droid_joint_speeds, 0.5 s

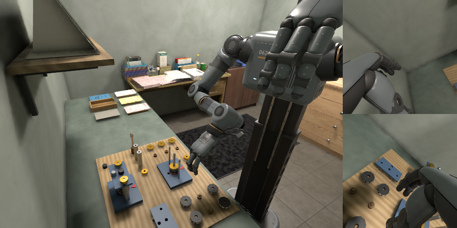R joints 19 31 -60 116 -5 -87 77, 472 -47 146, 1 1 -100, 99 -15 1, 58, tips 16 9 124, 27 84 125, 6 84 125, -13 40 67. L joints 154 73 -131 112 107 -57 56, 580 181 586, 0 0 -100, -100 -1 0, 96, tips 17 13 122, 29 -106 123, 6 -107 125, -18 -107 121. Torso joints 828. Base. Camera 917 281 674, -57 -66 -48, -76 65 1

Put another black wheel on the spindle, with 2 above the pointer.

[0.13, -0.58, -0.30, -0.62, -0.21, -0.08, 0.38, 0.39, 0.000, 0.000, 0.000, 0.000, 0.000, 0.000, 0.000, 0.000, 0.000, 0.000, 0.000, 0.000, 0.00, 0.00, 0.00, 0.00, 0.00, 0.00, 0.01, 0.00, 0.000, 0.000, 0.000, 0.000, 0.000, 0.000, 0.000, 0.000, 0.000, 0.000, 0.000, 0.000, 0.002, 0.000, 0.000, 0.000]
